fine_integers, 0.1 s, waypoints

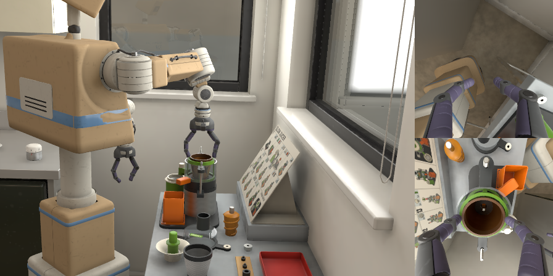R 475 -115 1008, 0 0 -100, -70 72 0, 82, tips 0 -50 146, 0 48 147. L 385 240 833, 0 0 -100, 95 -30 0, 35, tips 0 26 146, 0 -26 146. Base. Camera -775 -1276 1525, 72 65 -26, 68 -73 4
47529,-11484,100812,-11835,29088,-59,8177,0,-5020,14611,0,4817,14717,38532,23998,83256,25278,18612,-78,3520,0,2599,14568,0,-2582,14639,0,0,0

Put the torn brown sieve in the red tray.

47468,-11500,100433,-11837,29059,-73,8670,0,-5233,14636,0,5120,14654,38517,23968,83267,25287,18619,-73,3532,0,2607,14566,0,-2592,14633,-15,7,4
